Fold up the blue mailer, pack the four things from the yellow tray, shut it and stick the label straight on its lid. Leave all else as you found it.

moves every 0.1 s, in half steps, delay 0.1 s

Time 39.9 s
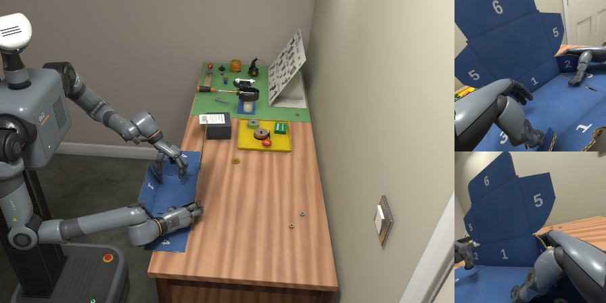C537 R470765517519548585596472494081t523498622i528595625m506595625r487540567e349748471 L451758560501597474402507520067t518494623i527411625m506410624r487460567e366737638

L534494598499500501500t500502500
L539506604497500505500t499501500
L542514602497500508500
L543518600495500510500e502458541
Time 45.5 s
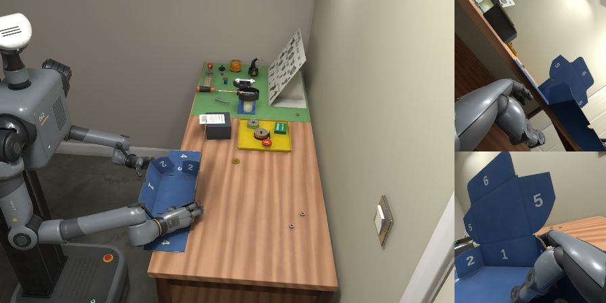C537 R470765517520548585596471494081t523497621i528595625m506595625r487540567e349748472 L429779584531493405405504468069t517496624i527411625m506410624r487460567e316741614

L549486486
L529462493501498501500
L511446498504496499500
L503442495513492491500
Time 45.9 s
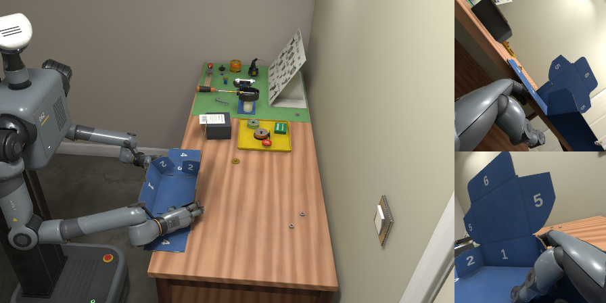C537 R470765517519548585596472494081t523497621i528595625m506595625r487540567e349748471 L435772582532494406406504467068t517496624i527411625m506410624r487460567e317741617

L505444485521488484500e473486500
L509452474524486484500e476490491
L513460467525484486500i500499500
L518462463525482489500
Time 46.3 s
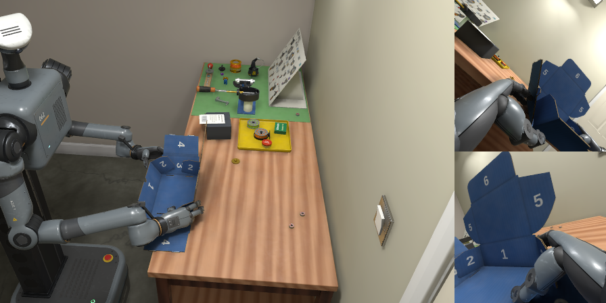C537 R470765517519548585596472494081t523497621i528595625m506595625r487540567e349748471 L436763579540505409410519461068t517496624i527411625m506410624r487460567e313739616

L520464469523482487500e492498494
L521464481524486482500e501504492
L522464491527490476500e507506493
Ri500500499 L524462494528494475500t501499500i500501500m500501500e512508492
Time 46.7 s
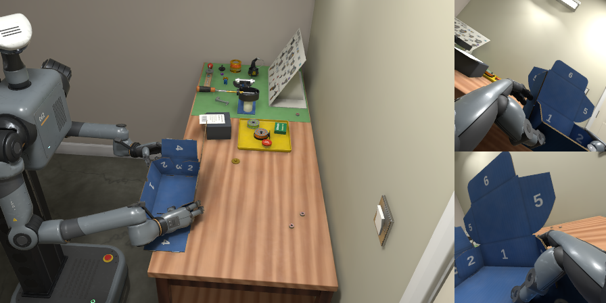C537 R470765517519548585596472494082t523497621i528595625m506595625r487540567e349748471 L441754574554516417420541456070t516496624i527411625m506410624r487460567e311739614

L523466493525500477500t501494500i500503500m500504500r500500498e518508503
L518476490522512480500r500500497e529508527
L516484485521522484500t501493500i500503500e540506545
Ri500500501 L515490484521526487500t501493500i500504500m500503500r500500497
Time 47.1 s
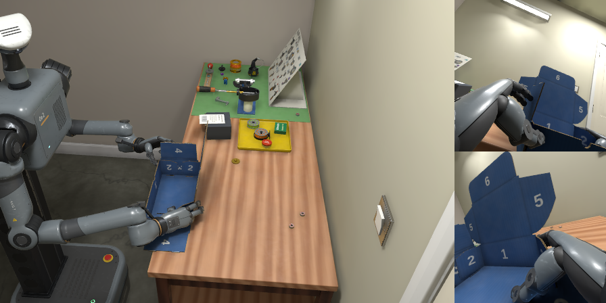C537 R470765517519548585596472494081t523498621i528595624m506595625r487540567e349748471 L444748572552522418425558468065t516495624i527413625m506414625r487460565e315741616

Rr500501500 L514492485518524490500t501493500m500503500r500500497
L509496492509514495500t501495500r500500497
Lt501496500r500499498
Lt501497500i500501500
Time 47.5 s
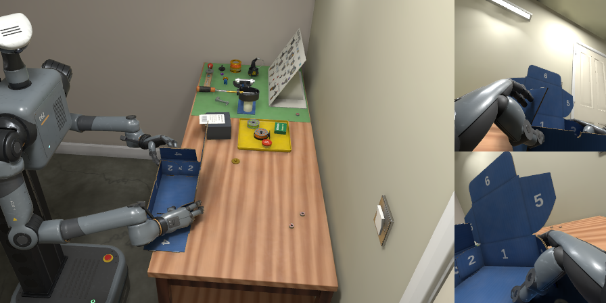C537 R470765517519548585596472494082t523497621i528597625m506595625r487541566e349748471 L445747570542528414426565485062t516494623i527415625m506417625r487459561e323741624

Lm500499500r500500501
Rr500499500 L506500495503504503500t501498500
L512500489509514510500r500501502
Ri500497501 L515502487514524519500i500499500m500499500r500500502
L516502485517528522500r500500502
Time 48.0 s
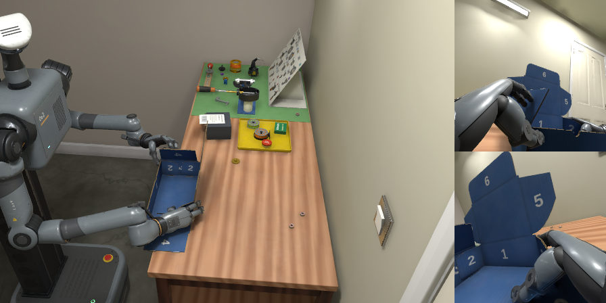C537 R470765517519548585596472494082t522497621i528596625m506595625r487540567e349748471 L446747569534533412422562493063t515495623i527416625m506416625r487460562e330737637

Ri500497500 L515504484519526521500r500500502
L514504482520524520500
Rr500500501 L511506482523524520500
L511508485526522520500r500500501
